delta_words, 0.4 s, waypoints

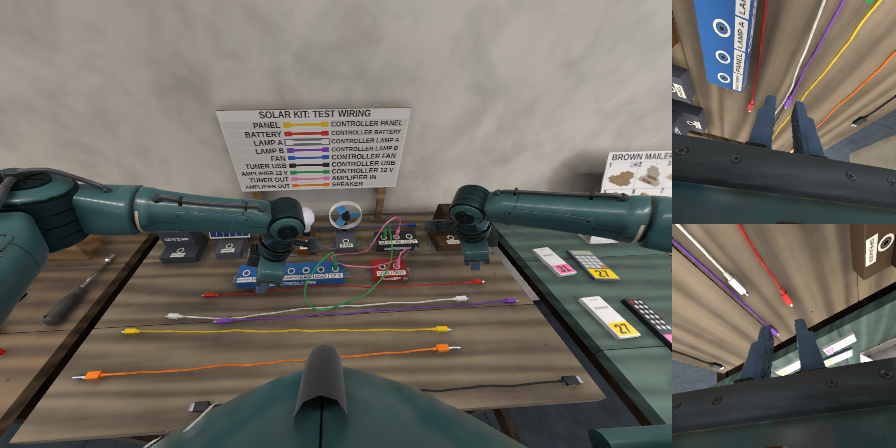R 350 446 363, 44 89 8, 20 -18 96, 25. L -172 447 298, -41 91 -2, 16 5 -99, 19. Base. Camera 568, 0 67 75, 100 0 0

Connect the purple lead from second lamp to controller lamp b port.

R right 54 down 52 near 47 tipnear 11 ccw 13 tipright 23 L left 44 down 52 near 31 tipnear 6 cw 4 tipleft 24 B500500500
